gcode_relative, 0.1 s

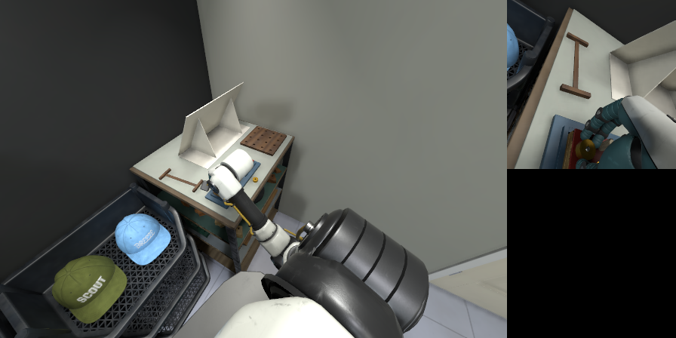R 439 -280 67, 0 -1 -100, 100 -3 0, 20, tips 15 29 124, 25 65 125, 6 64 125, -9 41 58, -22 40 53. Base. Head -46 45. Camera 63 -70 603, 48 -50 -72, -72 -70 1

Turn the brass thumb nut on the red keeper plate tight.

G91 G1 X0.2 Y-0.3 Z0.0 A-0.1 B0.0 C9.5 S23.9
